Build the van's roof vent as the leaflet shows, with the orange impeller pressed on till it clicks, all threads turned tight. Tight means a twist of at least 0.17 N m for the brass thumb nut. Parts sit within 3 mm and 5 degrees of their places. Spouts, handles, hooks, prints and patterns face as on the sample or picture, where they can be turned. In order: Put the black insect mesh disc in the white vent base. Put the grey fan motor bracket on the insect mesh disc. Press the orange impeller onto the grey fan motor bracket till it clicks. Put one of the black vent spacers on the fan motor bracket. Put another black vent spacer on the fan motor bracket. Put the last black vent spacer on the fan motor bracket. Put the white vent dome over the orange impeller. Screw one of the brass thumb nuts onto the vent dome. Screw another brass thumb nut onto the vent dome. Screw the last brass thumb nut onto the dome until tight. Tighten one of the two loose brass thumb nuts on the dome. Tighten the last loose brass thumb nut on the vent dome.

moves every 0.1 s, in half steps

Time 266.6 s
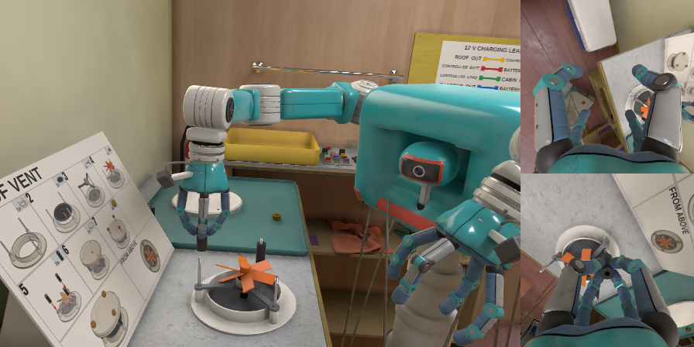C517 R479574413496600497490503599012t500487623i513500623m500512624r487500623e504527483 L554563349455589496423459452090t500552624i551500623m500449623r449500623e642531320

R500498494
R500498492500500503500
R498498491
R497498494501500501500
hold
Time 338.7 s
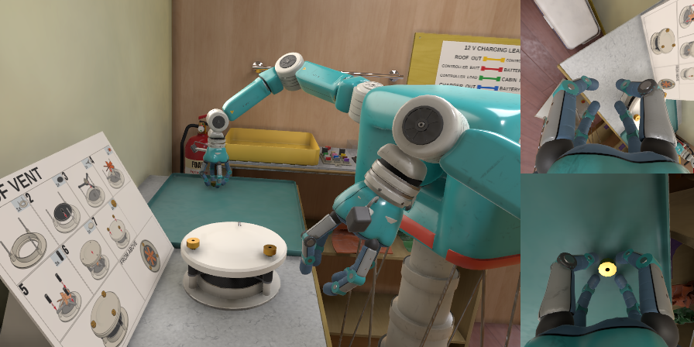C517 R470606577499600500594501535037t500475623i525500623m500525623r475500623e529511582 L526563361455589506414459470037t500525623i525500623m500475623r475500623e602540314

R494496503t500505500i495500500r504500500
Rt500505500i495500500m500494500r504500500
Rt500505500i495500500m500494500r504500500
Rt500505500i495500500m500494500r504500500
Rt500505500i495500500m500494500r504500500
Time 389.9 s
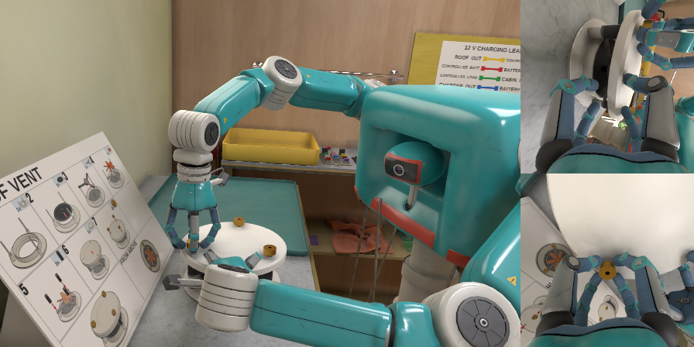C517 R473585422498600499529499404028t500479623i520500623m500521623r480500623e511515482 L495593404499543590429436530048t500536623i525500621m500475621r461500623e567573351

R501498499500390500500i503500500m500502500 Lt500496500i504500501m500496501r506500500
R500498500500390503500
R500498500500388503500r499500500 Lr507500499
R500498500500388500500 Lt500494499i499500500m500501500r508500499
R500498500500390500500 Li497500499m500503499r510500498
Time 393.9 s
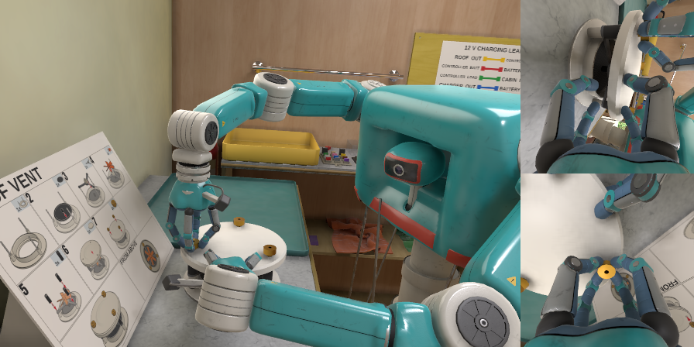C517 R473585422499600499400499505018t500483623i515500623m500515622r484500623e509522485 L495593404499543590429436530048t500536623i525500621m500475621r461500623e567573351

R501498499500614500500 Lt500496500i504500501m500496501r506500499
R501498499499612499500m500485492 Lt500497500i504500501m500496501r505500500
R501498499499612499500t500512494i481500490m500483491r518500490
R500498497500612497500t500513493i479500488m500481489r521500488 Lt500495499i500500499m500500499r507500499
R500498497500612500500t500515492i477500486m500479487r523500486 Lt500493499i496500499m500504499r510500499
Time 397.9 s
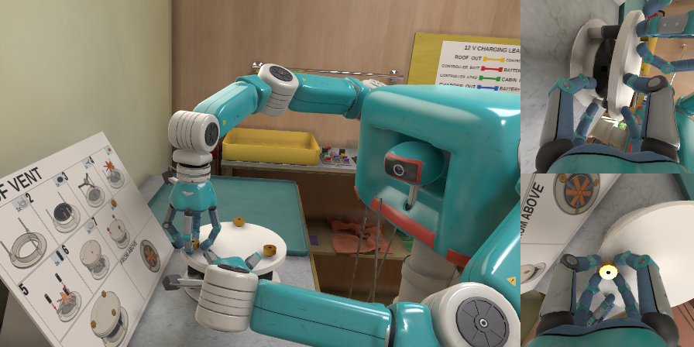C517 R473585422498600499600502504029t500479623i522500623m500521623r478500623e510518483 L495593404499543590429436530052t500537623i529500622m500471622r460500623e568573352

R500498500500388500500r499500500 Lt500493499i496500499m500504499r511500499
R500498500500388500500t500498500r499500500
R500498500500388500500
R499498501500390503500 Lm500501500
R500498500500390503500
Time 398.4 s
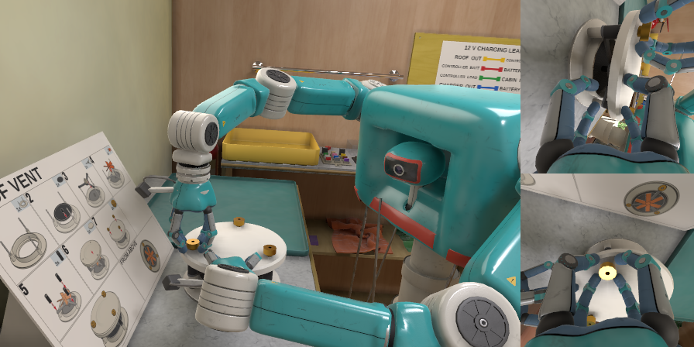C517 R473585422498600499549502587032t500477623i523500623m500522623r477500623e510520484 L495593404499543590429436530048t500536623i525500621m500475621r460500623e567573352

R500498500500390500500e501500501 Lt500494499i501500500m500499500r509500498
R500498500500390500500 Lt500495500i503500501m500497501r507500499
R499498499499390501500 Lt500496500i504500501m500496501r506500499
R500498500499388501500 Li504500501m500496501
R500498500501388501500
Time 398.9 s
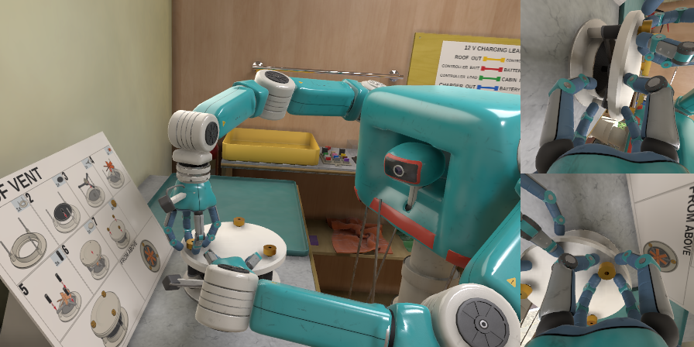C517 R473585422499600499451501587032t500477623i523500623m500522623r477500623e509521484 L495593404499543590429436530052t500537623i529500622m500471622r460500623e567574352

R500498500501388501500 Lt500494499i499500500m500501500r509500499
R500498500500390500500 Lt500493499i496500499m500504499r511500499
R500498500500390500500m500501500
R500498500499390501500
R500500500499388501500
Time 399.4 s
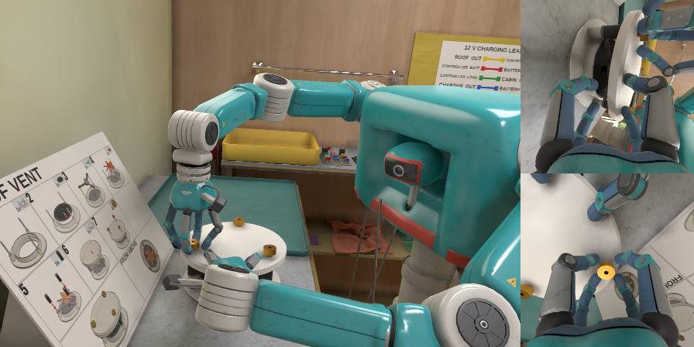C517 R473585422499600499400499505033t500477623i523500623m500523623r477500623e509523485 L495593404499543590429436529048t500536623i525500621m500475621r460500623e568574351

R499498501501388501500 Lt500495499i502500500m500498500r508500499
R500498500501388501500 Lt500496499i504500501m500497501r507500499
R500498500501390501500 Lm500496501r505500499
R500498500500398500500 Lr506500500
R501498499500434500500 Lt500493499i497500499m500503499r511500498
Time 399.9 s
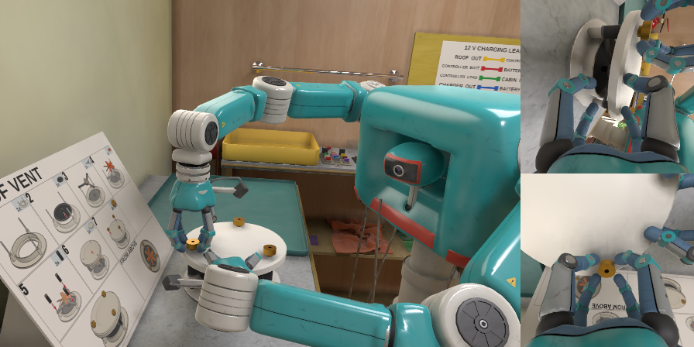C517 R473585422499600499439499421033t500477623i523500623m500523623r477500623e509524485 L495593404499543590429436530052t500537623i529500622m500471622r460500623e567574352

hold
hold
hold
R499498501500504500500t500503500i497500500m500497500r504500500
R499498501500510500500t500504500i496500500m500496500r505500500
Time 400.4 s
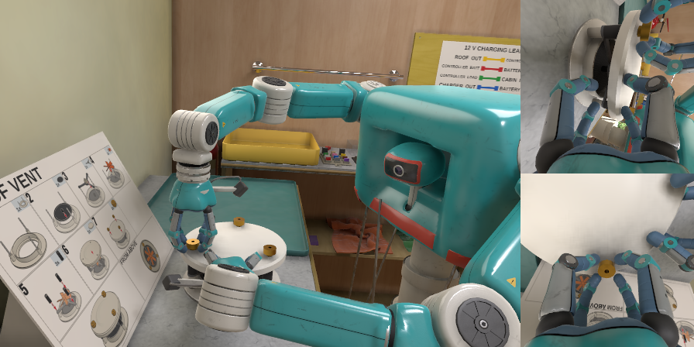C517 R473585422499600499441498419030t500478623i522500623m500522623r479500623e509524485 L495593404499543590429436530048t500536623i526500621m500475621r460500623e567574352

R500498500500522500500
R499498499500538500500t500504500i496500500m500496500r505500500 Lm500499500r510500499
R500500500500568500500t500504500i496500500m500496500r505500500 Lt500494499i501500500r509500499
R501500499499596499500t500499500i496500500m500496500r505500500 Lm500498500
R501498499499608499500i495500500m500496500r500500499 Lt500495499r508500499
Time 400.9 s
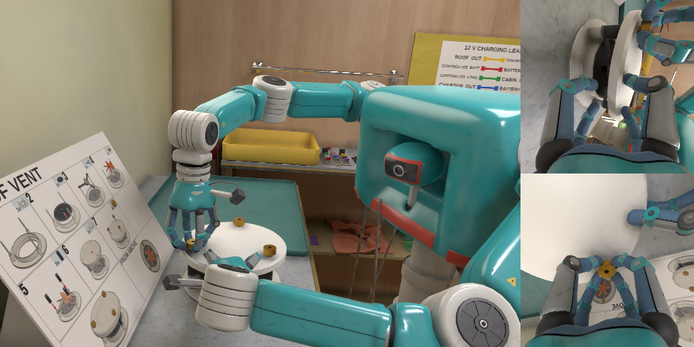C517 R473585422498600499406498465023t500480623i517500623m500517623r483500624e509524485 L495593404499543590429436530049t500536623i526500621m500474621r460500623e567574352

R500498500499612499500i501500500m500496500r500500499 Lt500494499m500500501r510500499
R500500500500612497500m500496500e503490494 Lt500493499i499500500m500502500r511500499
R500500500501612499500t500503499i495500498m500496498r506500498 Lm500502500
R501498499500614500500t500509496i485500493m500488493r515500493
R501500499499614499500t500515493i477500487m500480487r524500487
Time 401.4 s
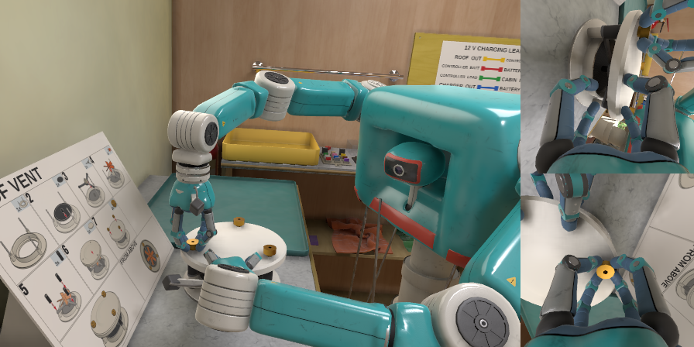C517 R473585422498600499422499563019t500482622i515500622m500514622r483500623e509521484 L495593404499543590429436530048t500536623i525500621m500475621r460500623e567573352

R501498499499612499500t500515492i477500486m500477485r526500484
R503498497499612499500m500478487 Lt500495500i502500501m500498501r509500499
R502498496500612500500i478500487r525500485 Li503500501m500497501r507500499
R502498496500614500500 Lt500496500i504500501m500496501r506500499
R502498496499612499500 Lt500497500i504500501m500496501r505500500
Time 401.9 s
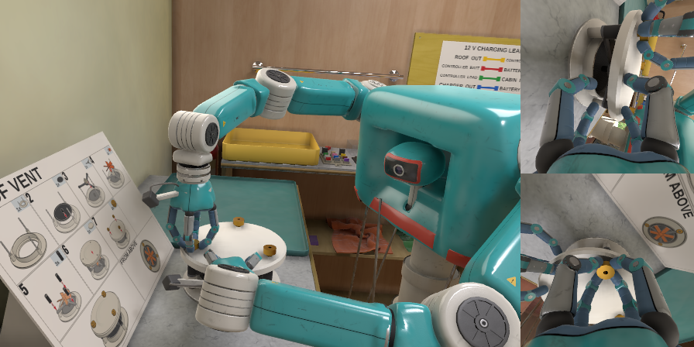C517 R473585422498600499514501599017t500483622i514500622m500514622r484500623e510520484 L495593404499543590429436530051t500537623i528500622m500472622r460500623e567573352

R500498497499612499500 Lr504500500
R500498497499612499500 Lt500496499i501500500m500499500r506500499
R500498497500612500500 Lt500494499i497500499m500502499r509500499
R497498497500612500500 Lt500493498i495500498m500505498r511500498
R497498497500614500500 Lt500493499
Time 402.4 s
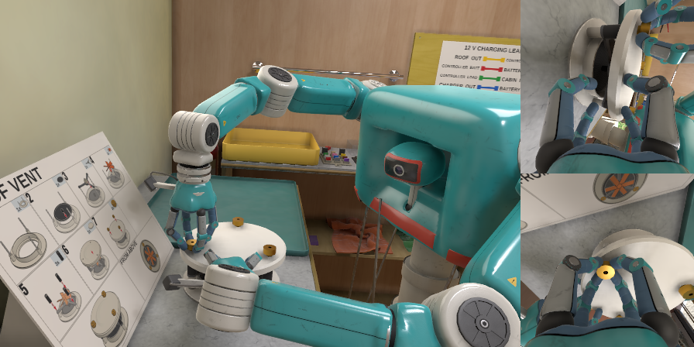C517 R473585422499600499592501539017t500483622i514500622m500514622r484500623e510519483 L495593404499543590429436529050t500536623i527500621m500473622r460500623e568574351

R497498497500614500500
R496498498500612500500 Li499500500
R496498498500612500500
R494500500500612500500
R496500501500614500500t500513493i477501486m499478486r525501485 Lm500499500
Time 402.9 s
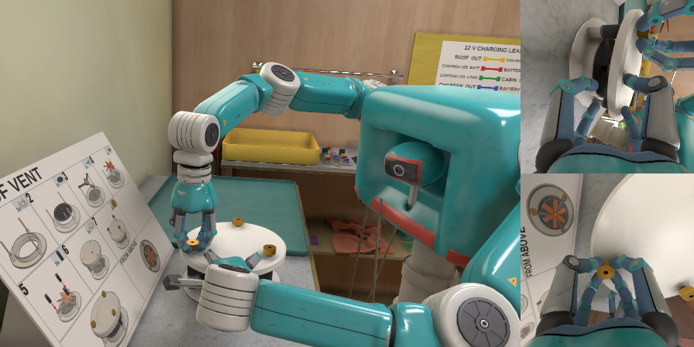C517 R474585421499600499581500441017t500483622i514500622m500514622r484500623e511517482 L495593404499543590429436529048t500536623i525500621m500475621r460500623e568574352

R496500501500614500500i477501487r525501485 Lt500494500i501500501r509500499
R494500503500612500500i477501487m499478487r525501485 Lt500495499i502500501m500498501r508500499
R496500504500612500500i477501487m499479487r525501485e506488492 Li502500501m500498501e500502503
R496500504501614499500i477501486m499478487r525501485 Lt500496499i502500500m500497501r507500499
R496500504501606499500i477502486m499478487r525502485 Li502500500
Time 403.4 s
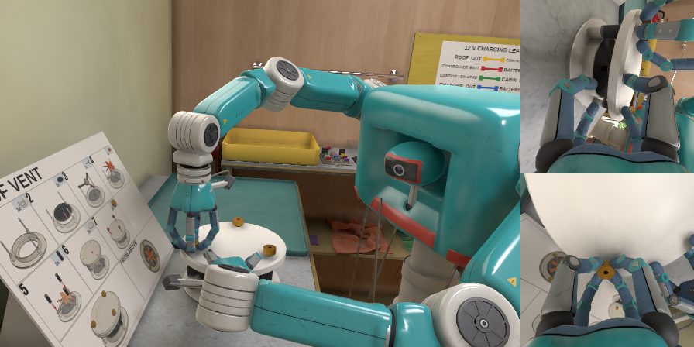C517 R473585421499600499491499400017t500483622i514500622m500514622r484500623e512515481 L495593404499543590429436529051t500537623i527500622m500472622r460500623e568573352

R497500506500568500500i477502486m499478487r525502485 Lt500494500i499500500m500501500r509500499
Ri477502486m499478487r525502485 Lt500493499i497500499m500503499r511500498
Rt500513494i477502486m499478486r525502485
Ri477502486m499478486r525502485
Rt500510495i482502490m499483490r520502489
R498500504503494500500t500503498i494501497m500494497r507501497
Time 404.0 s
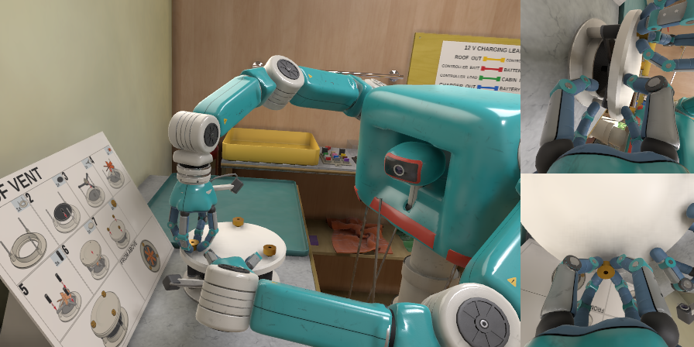C517 R473585421498600498471498404018t500483622i515500622m500514622r484500623e512514480 L495593404499543590429436529048t500536623i525500621m500475621r460500623e568573352

R498500504503486500500t500499500i501500500m500501500r499500500 Lt500494499i501500500m500499500r510500498
R498500504500468500500t500498500i502500500m500502500r498500500 Lt500495499i502500501m500498501r509500499
R498500504500446500500t500497500i503500500m500503500r497500500 Lr508500499
R497500503500420500500t500497500
R499500501500400500500t500499500i502500500m500502500r498500500 Lt500494500i499500500m500501500r510500499
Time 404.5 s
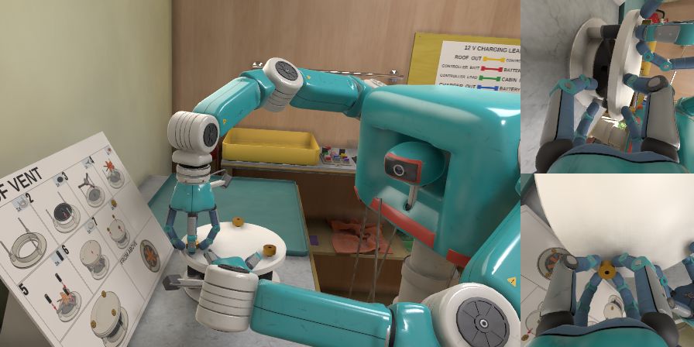C517 R473585421499600499519499402025t500479622i518500623m500518623r480500623e512515481 L495593404499543590429436529050t500536623i527500622m500473622r460500623e568573352

R499500501501392501500t500501500 Lt500493499m500502499
R499498501500390503500
R500498500499388501500i501500500 Lt500494499i501500500m500499500r509500499
R500500500500388500500 Lt500496499i502500500m500497500r507500499
R500500500500390500500 Lt500497500i504500501m500496501r506500500
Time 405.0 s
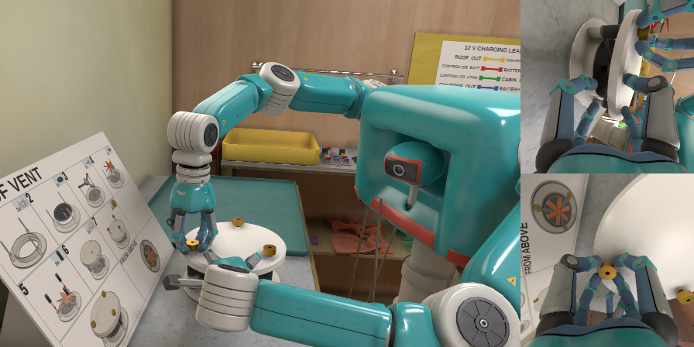C517 R473585422499600499593501464025t500480622i519500622m500519623r480500623e511517482 L495593404499543590429436530050t500536623i527500622m500473621r460500623e568573352

R500498500499390501500m500499500 Lt500496500
R499498501500390503500 Lt500493499i497500499m500503499r511500498
R500498500500388503500 Lm500504499
R500498500500388500500m500500499
R499498501500390500500
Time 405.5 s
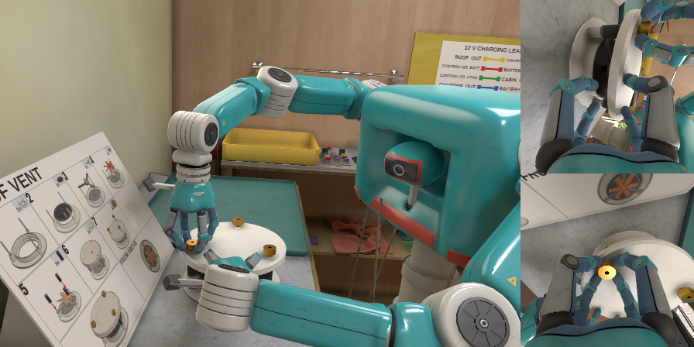C517 R473585422499600499585502552025t500480622i519500622m500518623r480500623e510519483 L495593404499543590429436529048t500536623i525500621m500474621r460500623e568573352

R499500499500388503500
R500500500500388503500
R500498500500390500500 Lt500494499i501500501m500499501r509500499
R500498500500390500500m500499501 Lt500495499i503500501m500497501r508500499
R501498499500388500500r499500500 Lr507500499
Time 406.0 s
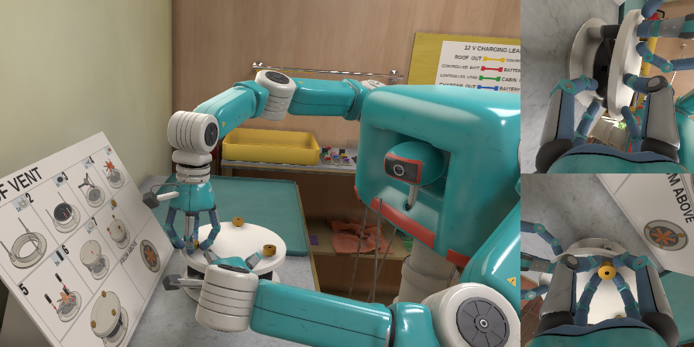C517 R473585422499600499490501600025t500480622i519500622m500519623r480500623e510521484 L495593404499543590429436530049t500536623i526500622m500474622r460500623e568573352

R500498500501388501500 Lt500496500i504500501m500497501r506500500
R500500500500390503500 Li501500500m500499500r508500499
R500500500499390501500m500500499 Lt500493499i497500499m500503499r511500498
R499498501500390500500
R500498500500390500500
